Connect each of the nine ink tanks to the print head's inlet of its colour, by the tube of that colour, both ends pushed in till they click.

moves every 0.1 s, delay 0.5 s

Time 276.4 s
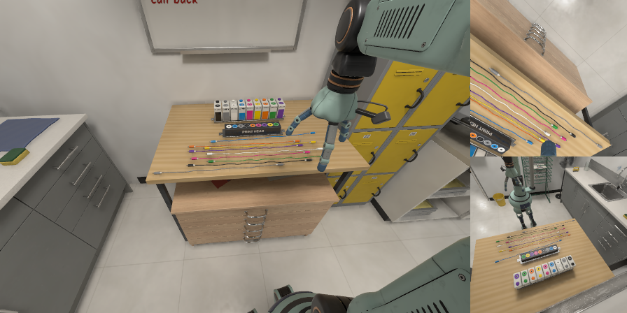C544 R550573338500600501405500468142t500418647i571541647m429541647e541506251

hold
B504499498
B513497492
B526493484
B539490476
B549487470
B555485467
B558483464
B559483463
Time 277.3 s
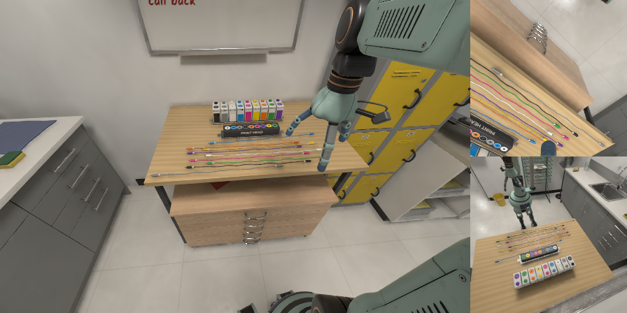C544 R550573338500600501405501468142t500418647i571541647m429541647e541507251

B557484465
B552486469
B543488474
B532491479
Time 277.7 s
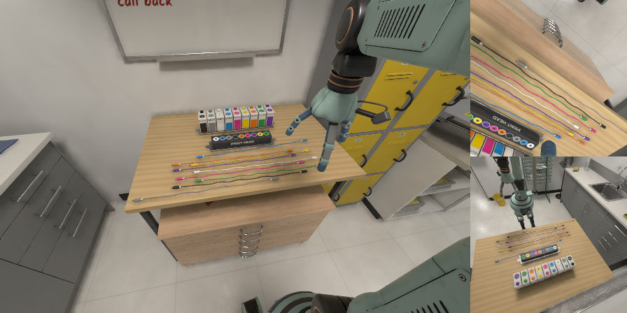C544 R550573338500600501405500468142t500418647i571541647m429541647e541506247

B520494487
B508498495
hold
hold
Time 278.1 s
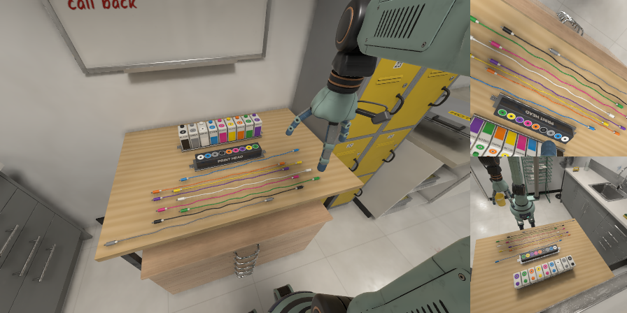C544 R550573337500600500405500468142t500418647i571541647m429541647e541506247

hold
hold
hold
hold
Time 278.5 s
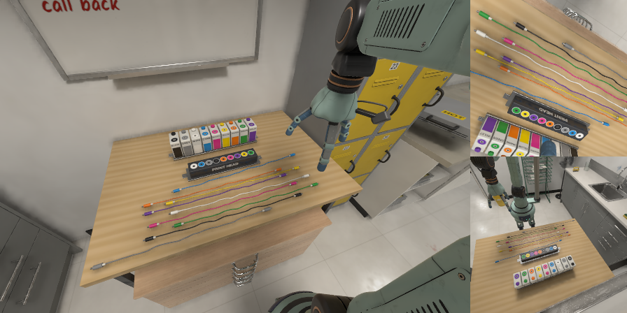C544 R550573337500600500405500468142t500418647i571541647m429541647e541506250

hold
hold
hold
hold
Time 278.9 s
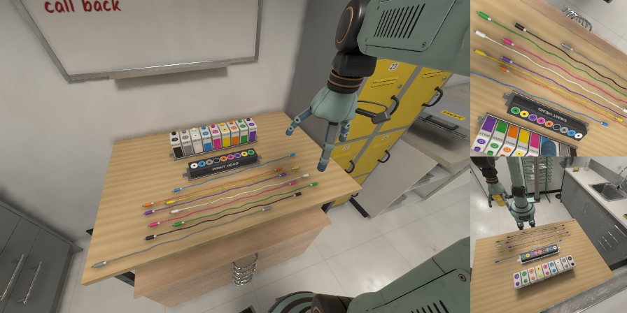C544 R550573338500600501405500468142t500418647i571541647m429541647e541507250

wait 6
R498501500t500512500i490494500m510494500
R496502501
R493504501500499500500t500511499i491495499m509495499
R489506501500498500500t500507499i491495499m509495499
R484509502499495500500t500506500i490495500m510495500
R480512503498491500500t500505500i490494500m510494500
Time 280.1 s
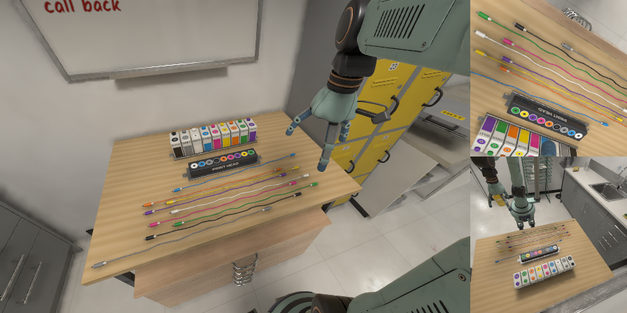C544 R550573338500600501405500468142t500418647i571541647m429541647e541506251

R476515504498488501500t500506500i489494500m511494500
R473516505498486501500t500507500i490494500m510494500
R473515504497486501500t500508500i490494500m510494500
R473515504497486501500t500508500i490494496m510494496
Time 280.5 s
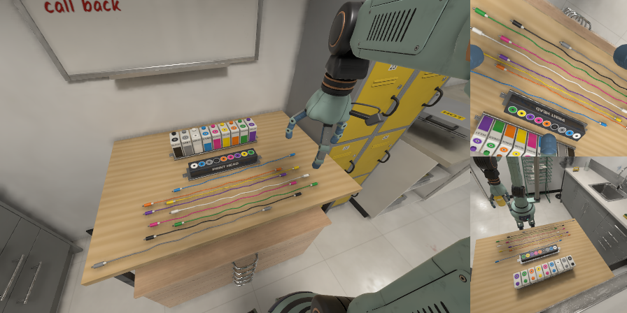C544 R547575338500600501406501467119t500432646i558534647m442534647e541506251

R473516504498486501500t500509500i490494492m510494492
R473516504498486501500t500509500i488493487m512493487
R473516504498487501500t500510498i489494490m511494490
R473516505498487501500t500512493i490494494m510494494
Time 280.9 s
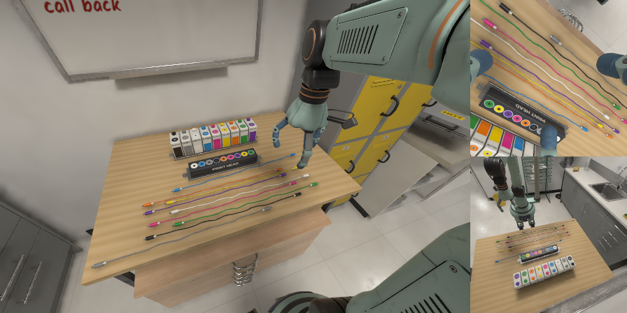C544 R536581340500600498413499451094t500440646i546526647m454526647e541507255

R473515504498487500500t500512490i492495498m508495498
R473515504499487500500t500512488
R472516504499487501500t500510492
R472516504499488501500t500508496i498499500
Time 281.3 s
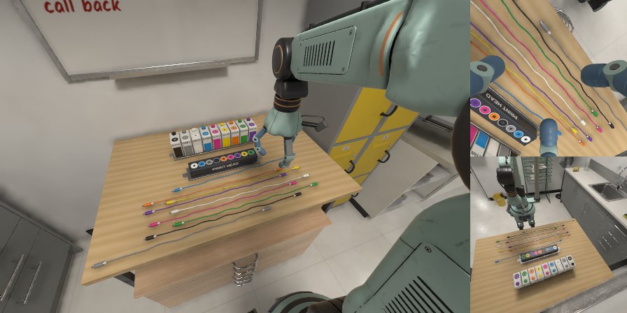C544 R524588341501600493426496433066t500451647i532518639m468518639e540508262

R473516504499488501500t500506499
R473516504499488501500t500505500
R473516504499488501500t500499500i491495495m510495495
R473516504499488501500t500502500i500500499m501500500
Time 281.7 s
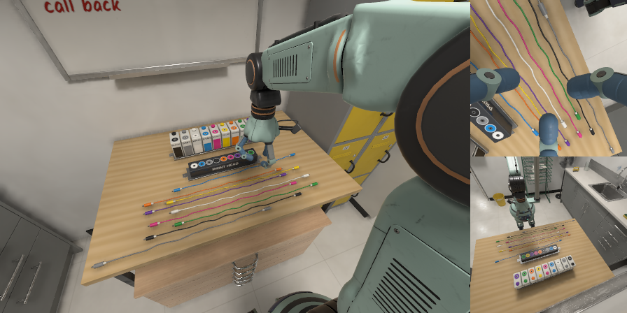C544 R512595343503600491440494420039t500466636i521512633m479512633e537509269

R473516504500489501500i502501501
R473516504500489501500
R473515504500489501500
R473515504500489501500
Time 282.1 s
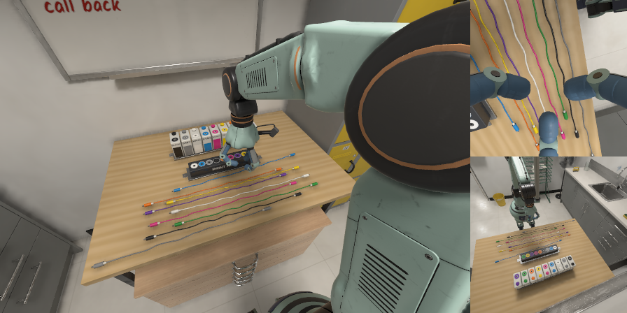C544 R500602345504599490457492410031t500475632i520511633m480511633e532512276

R473516504501490502500m499500500
R473516504501490502500
R473516504500490501500
R473516504501490501500
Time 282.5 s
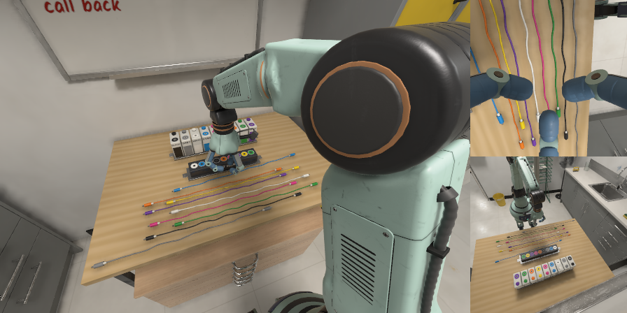C544 R488609346505599489473491404028t500477633i519511632m482511632e526516283

R473516504501490502500
R472516503501490502500
R473516504501490502500
R473515504502491502500
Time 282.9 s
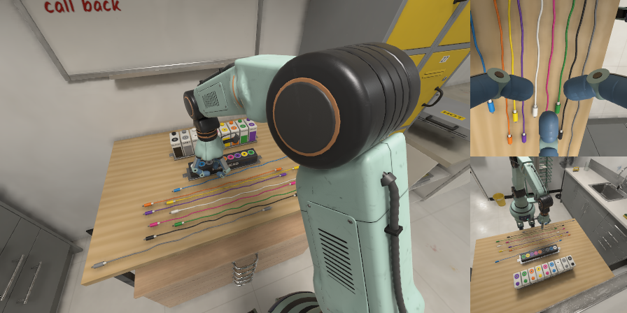C544 R476616348505599491489491401029t500477633i520511633m481511633e519520288

R473515504502491502500
R473516503502491502500
R473517504502491502500
R473516504502491502500
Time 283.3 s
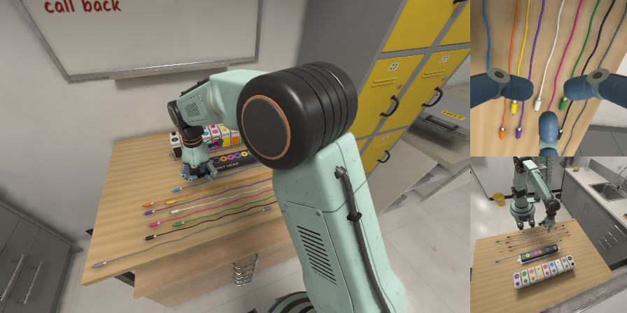C544 R464623350505600492505492400030t500477633i520511633m480511633e511526293

R474516504502491502500
R474517503502492503500
R477517503502493502500
R480515503502494502500
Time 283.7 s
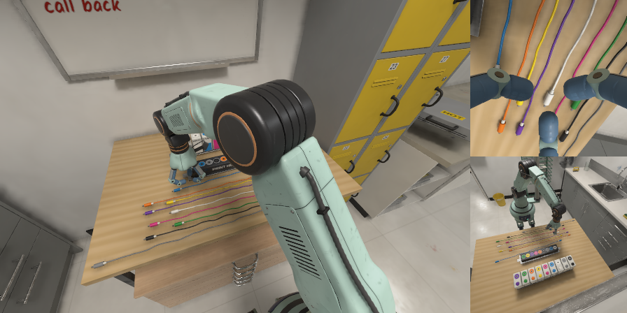C544 R451630352504600495519495402030t500477633i520511633m480511633e504533296

R486511502501496501500
R492507501
R496504501
R498503500500500501500
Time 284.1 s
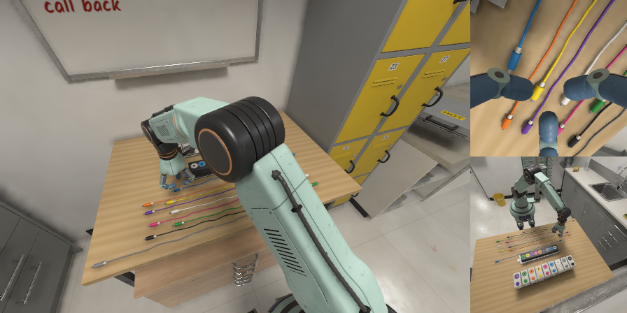C544 R440638353501600498533498405030t500477633i520511633m480511633e496540299

hold
hold
hold
R503504503
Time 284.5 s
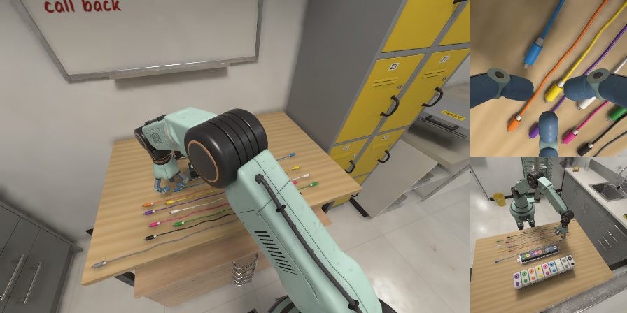C544 R433643354501600500538500408030t500477633i520511633m480511633e492545301

R506509507
R508515511
R510519513500501500500
R509517511
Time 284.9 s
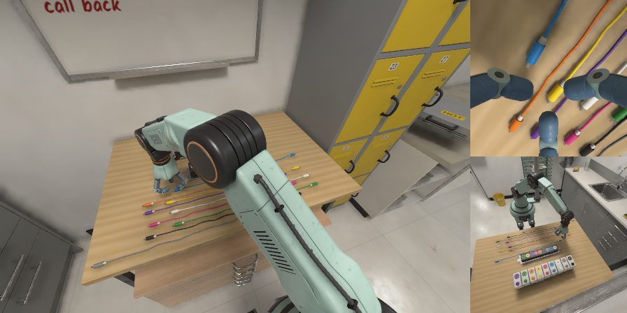C544 R432643354500600500538500408030t500477633i520511633m480511633e491546301

R507512508
hold
R501502501
R500500500
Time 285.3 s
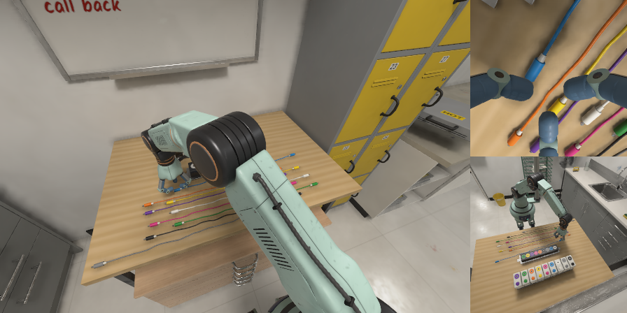C544 R435648358500600500538500408030t500477633i520511633m480511633e492547303

hold
R500500500
R500502500
R499504500501500499500
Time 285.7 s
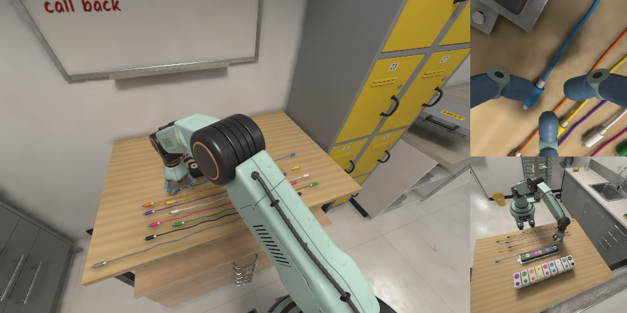C544 R438653361500600500538500407030t500477633i520511633m480511633e492550306

R499505500
R499506500500501500500
R500505500
R500505500
R500505500
